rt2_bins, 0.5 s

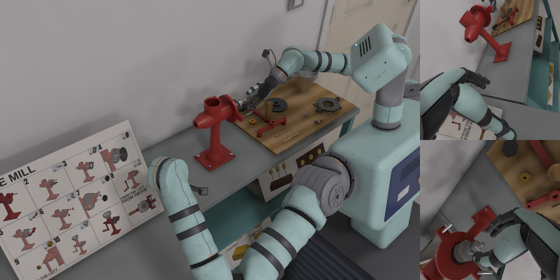R 515 37 1008, -1 100 0, 12 0 -99, 40, tips 13 13 104, 18 65 105, 4 66 105. L 336 446 983, 0 0 -100, -77 64 0, 81, tips 13 10 103, 18 -89 104, 3 -89 105. Base. Camera -236 818 1779, 58 -47 -67, -63 -77 0

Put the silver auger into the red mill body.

0 128 145 128 128 128 128 165 128 135 127 128 123 128 128 126 128 128 128 128 128 128 128 0 128 128 128 128 128 128 128 128 128 128 128 128
